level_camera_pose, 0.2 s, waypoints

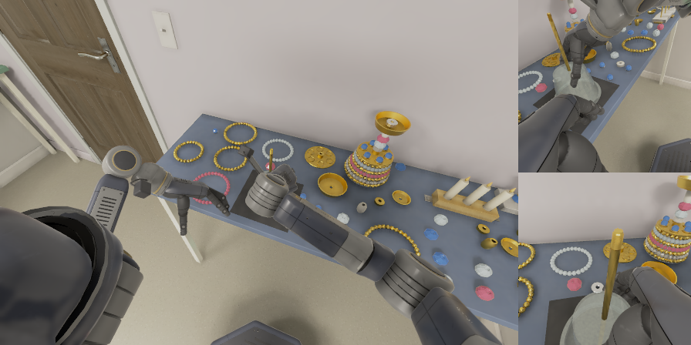R 31 539 422, -32 85 41, 78 -1 62, 83, tips 14 -3 125, 20 94 126, 4 98 126, -13 95 122, -27 94 108. L -139 535 288, 24 88 -42, -87 0 -49, 96, tips 15 12 123, 21 -106 124, 4 -106 125, -13 -107 122, -28 -104 102. Base. Camera 629, 0 76 65, 100 0 0
R508635356468585541578499562083t500500500i500500500m500500500r500500500l500500500 L465634322524588458413500451096t500500500i500500500m500500500r500500500l500500500 B500500500

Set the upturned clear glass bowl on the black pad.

R508635355468585541578499562086t500498500i500502500m500502500r500502500l500502499
